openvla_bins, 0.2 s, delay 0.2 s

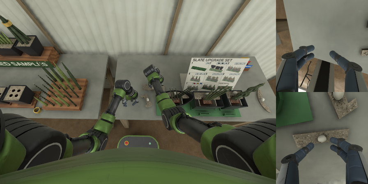R 140 -53 1001, -6 33 94, -99 -11 -2, 42, tips 0 -30 146, 12 29 147, -12 29 147. L -65 94 925, -18 60 78, 98 1 21, 40, tips 0 29 146, 12 -28 147, -12 -28 146. Base. Camera 942, 0 -43 -90

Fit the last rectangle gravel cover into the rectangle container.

128 131 135 128 128 128 85 128 128 128 128 128 128 128 128 128 128 128 128 128 128 128 81 128 128 128 128 128 128 128 128 128 128 128 128
